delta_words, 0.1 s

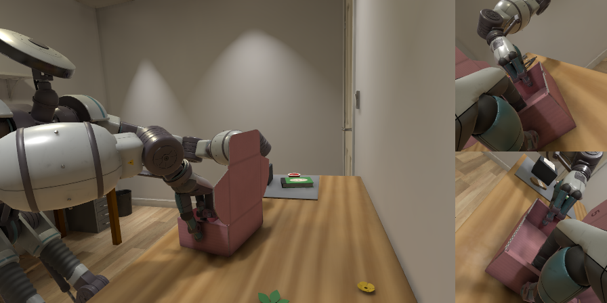R -82 299 659, 11 99 -5, 47 -1 88, 0, tips 22 44 153, 25 69 153, 9 56 79. L 11 306 838, -7 92 -39, 43 38 82, 0, tips 19 -47 150, 25 -72 154, 9 -56 78. Base. Camera 351, -1 16 99, 100 6 0

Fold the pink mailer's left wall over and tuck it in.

R right 2 down 1 tipaway 0t500513496i502490496m500499500 L right 1 down 22 near 1 tipaway 1t503499501i501508498m500501501 B500500500
